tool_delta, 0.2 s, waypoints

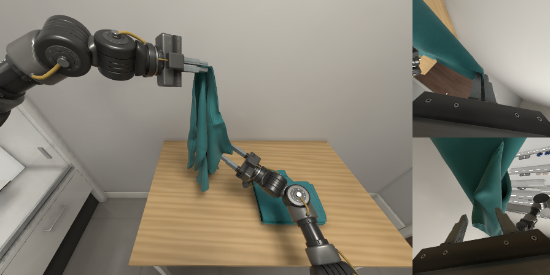R 88 480 445, -80 -28 54, -56 0 -83, 62. L -10 153 459, 83 26 48, 4 -91 42, 4. Base. Head 0 42. Camera 777, 0 67 74, 100 0 0

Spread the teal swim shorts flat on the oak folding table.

R499499505500500500497 L499500500500500500501 B500500499 E499501
